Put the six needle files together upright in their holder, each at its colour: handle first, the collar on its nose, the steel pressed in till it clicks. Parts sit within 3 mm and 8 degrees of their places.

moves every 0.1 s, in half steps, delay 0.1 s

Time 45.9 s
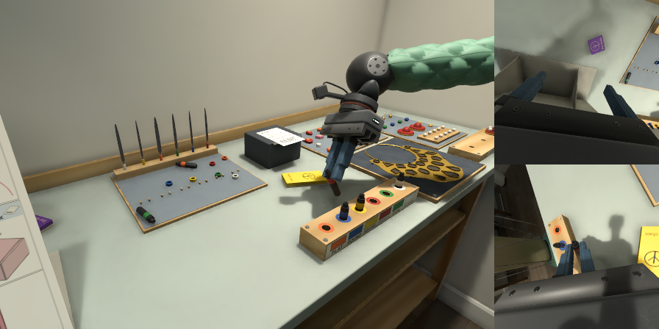C527 R544570366461579452456530585013e687509382 L396534331500600500581500559110e389495206

R567492494506492535500
R563494495506492535500
R557496494506494535500
R544500493507494534500
R531502495508494531500
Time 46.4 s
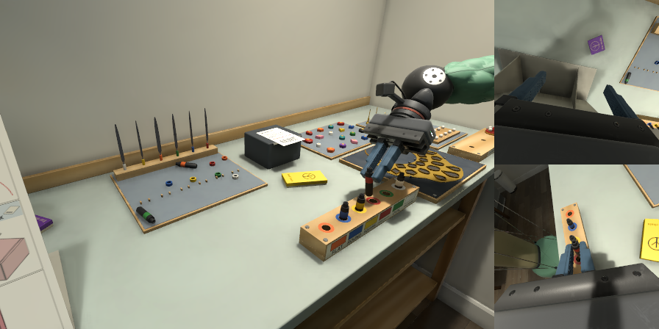C527 R561569365441565452444510582013e712507364 L396534332500600500581500559110e389495206

R515502497505496521500
hold
R499498498
hold
hold
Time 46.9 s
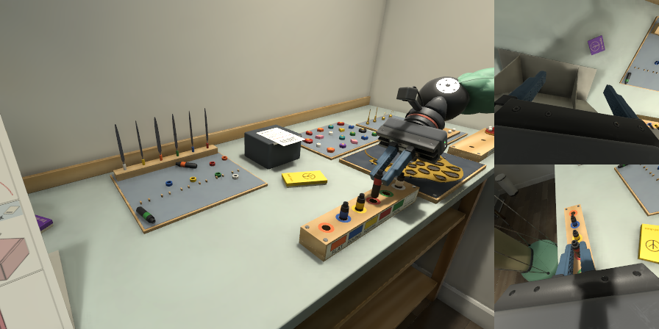C527 R564570365434558452442500581013e718506359 L396534332500600500581500559110e389495206

hold
R499494496
hold
R498496497
hold
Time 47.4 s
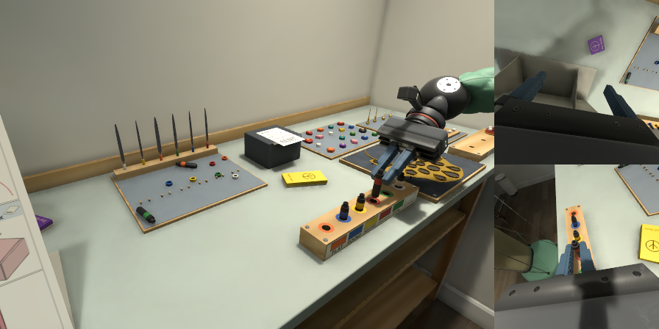C527 R564569364434558453442500581013e719506358 L396534332500600500581500559110e389495206

hold
hold
R500502497
R500510497500500497500
R500512497
R499512498
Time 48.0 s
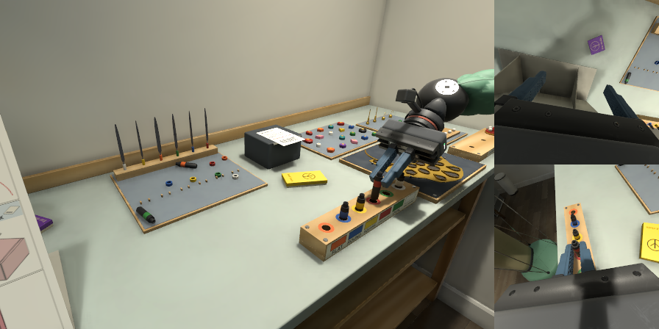C527 R564571364435559452442501581013e718506359 L396534332500600500581500559110e389495206

R500516497
R500518497
R500518497
R500516497
R500512497
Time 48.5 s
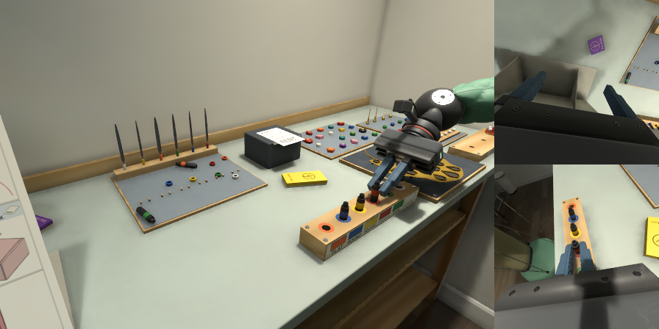C527 R564576364435559452442501581013e717507360 L396534332500600500581500559110e389495206

R500508497
hold
hold
hold
R499498498500500500513
hold
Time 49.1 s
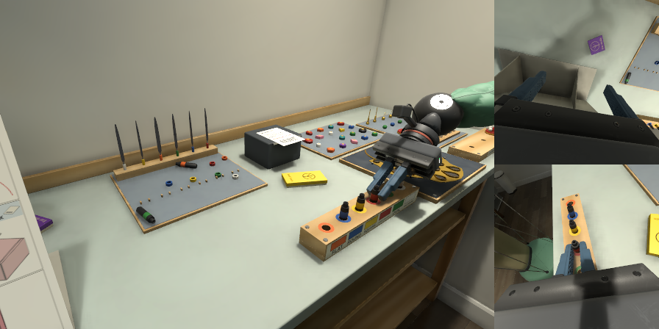C527 R564578364435559453442501581013e717508360 L396534332500600500581500559110e389495206

hold
R500496497
R498484497502504499500
R494464499501508494500
R479450498500516490500
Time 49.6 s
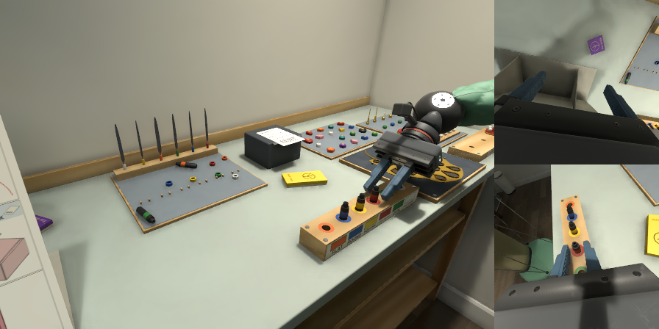C527 R563576365434560454443501582026e717508360 L396534332500600500581500559110e389495206

R453448496501524484500
R428458495502530482500e450504548
R410470495502532482500e428510564
R397478493500534483500e404514576
R395488491500534486500e393514577
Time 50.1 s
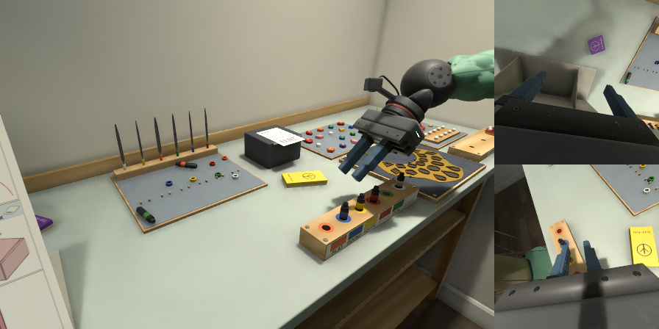C527 R546566364435570471466507594026e709507367 L396534332500600500581500559110e389495206

R394494489501532487500
R393496491501532487500
R395500491502532489500
R395504491503532490500
R398508492503532490500
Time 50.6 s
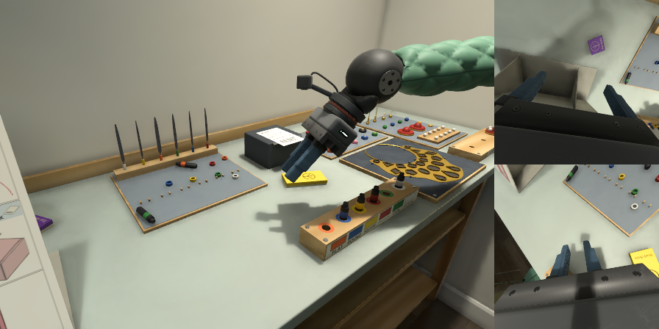C527 R517566362438578490495509599026e679511386 L396534332500600500581500558110e389495206

R397510493501534492500
R395510491503534493500e355526535
R397510493504532495500e354522526
R398512492504532495500e355524517
R398516492504534495500e354530509
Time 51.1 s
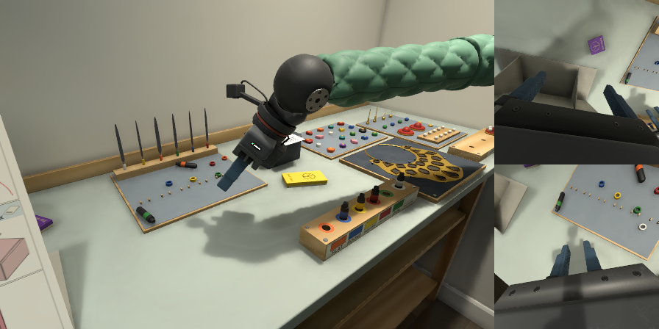C527 R489569361443582510525506597026e643517396 L396534331500600500581500559110e389495206

R399516493503536498500e354530499
R404518492504536499500e364528492
R410520495504534499500e371528484
R420520495506534498500e379532478
R439520497506532501500e403528478
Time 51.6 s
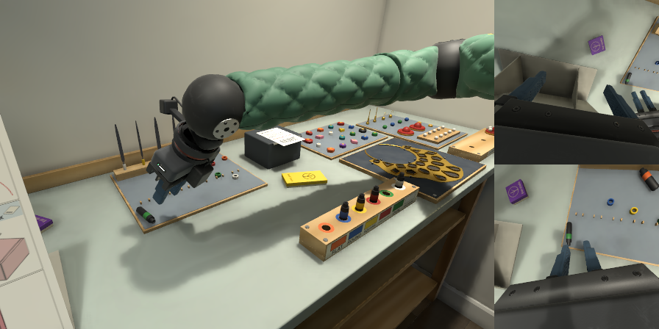C527 R462575359452583530555502583026e606523396 L395534331500600500581500559110e389495206

R460520499507528503500
R480514502504522502500
hold
R503498500
hold
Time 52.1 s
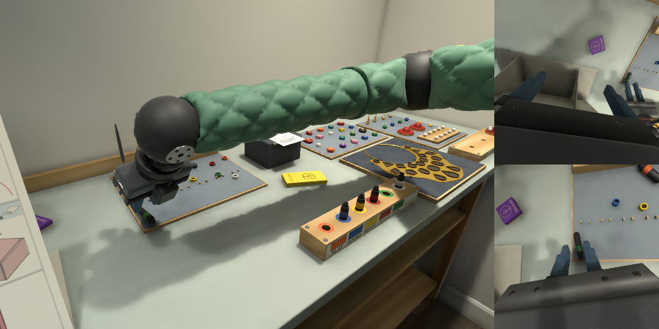C527 R454579359458581541570500572026e590528392 L396534331500600500581500559110e389495206

hold
hold
hold
R504498502
hold
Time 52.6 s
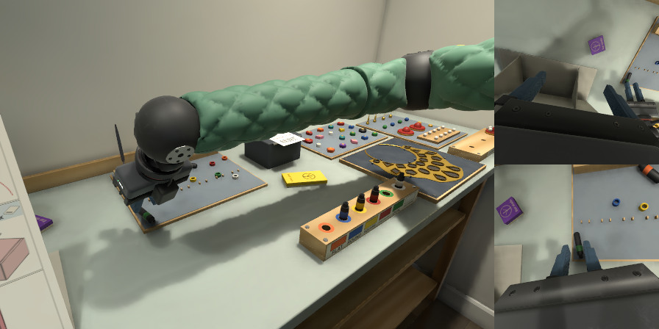C527 R454579359458581540569500572026e590528392 L395534331500600500581500559110e389495206

hold
hold
R504512499503498500500
R504526499503496500500
R504530499
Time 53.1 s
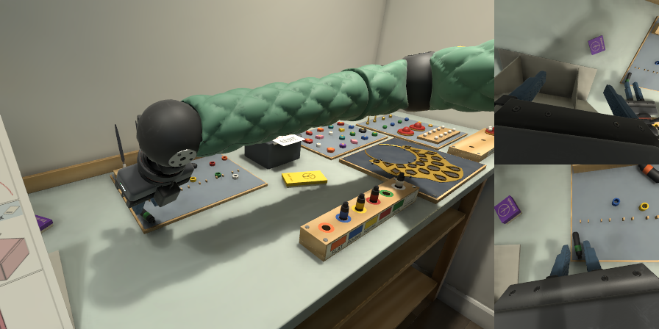C527 R454581359457581541569499573026e590529392 L396534331500600500581500559110e389495206

R503522500
R502512499
R502504499
hold
hold
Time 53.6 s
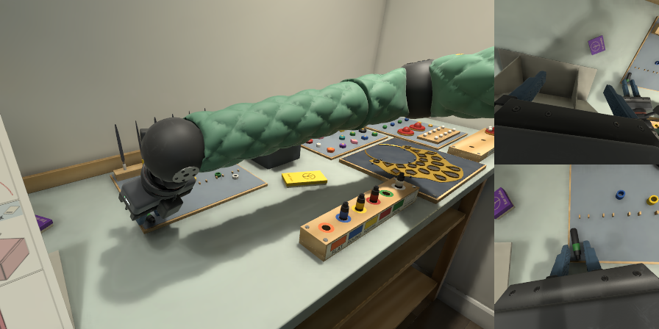C527 R454586359457581541568499573026e591532391 L396534331500600500581500559110e389495206

R504498499498500501482
hold
R502498499500500500500
R502496499
R504494499499500498500
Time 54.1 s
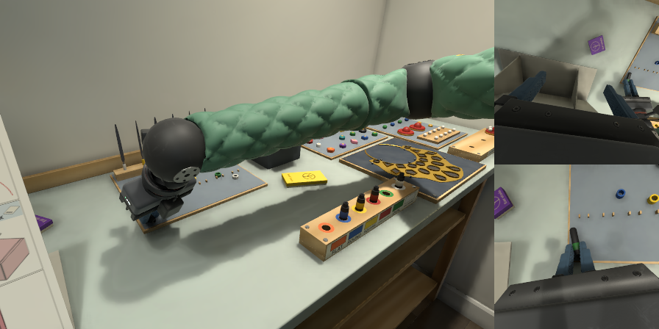C527 R454586359457581540568500573013e591532391 L396534331500600500581500559110e389495206

R512484499490502497500e502492503
R523474498482502496500e515486507
R548472502471504491500
R572476505466506487500
R589480508464506487500
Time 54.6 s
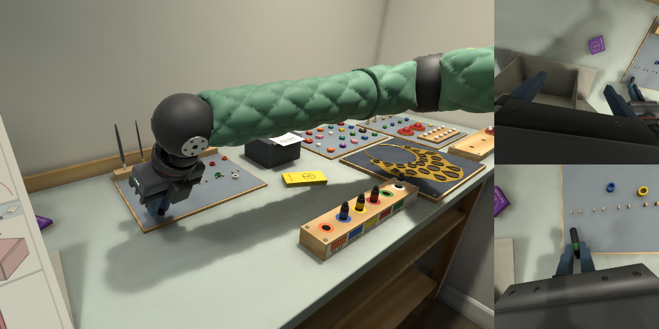C527 R461582360462588528570507571013e596530393 L396534331500600500581500558110e389495206

R597482509465506486500e580496512
R606482511464506484500e586492510
R610482510464506481500e588494506
R613482510464506481500e590494502
R616484511464508481500
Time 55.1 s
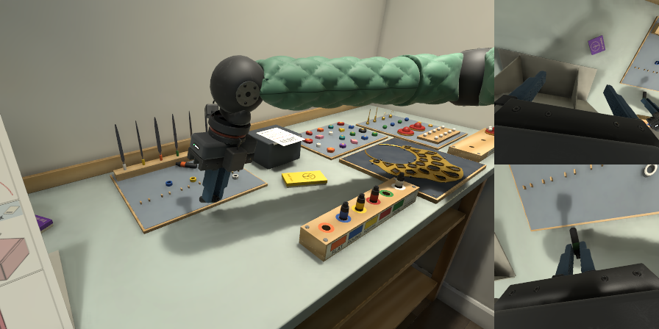C527 R488577362477597499576519562013e620527396 L396534331500600500581500559110e389495206

R616484511467506482500
R616484511469506480500
R615484514468506479500
R617484512468506476500e578488489
R617484512468506476500e574486487
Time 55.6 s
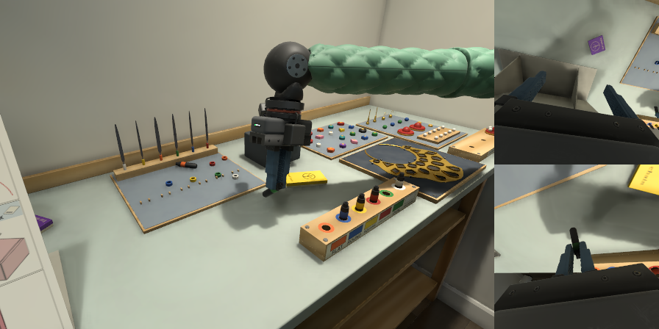C527 R519573365493595471583522551013e646525394 L396534331500600500581500559110e389495206

R617486512471506476500e572490483
R618486514470506475500e570490482
R613488513470506475500
R610488513470504472500
R609490511470504472500
